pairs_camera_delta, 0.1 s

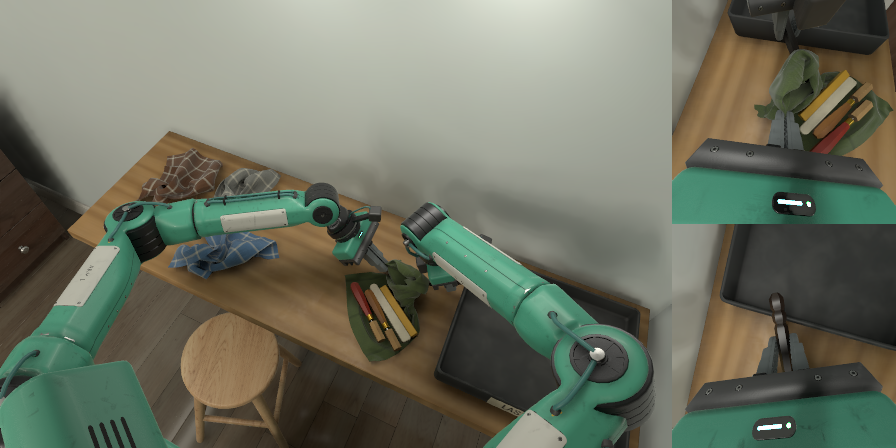R 243 122 986, 38 56 74, 0 80 -60, 18. L 103 91 1026, 63 63 46, -42 77 -47, 2. Base. Camera 927, 0 -60 -80

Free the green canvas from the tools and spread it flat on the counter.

R: position x=-2 y=+4 z=-4 rotation rx=+0.0 ry=+5.3 rz=+6.1 grip=-17 | L: position x=-2 y=-1 z=+0 grip=-2 | base forward=+0 left=+0 turn_left=+0.0
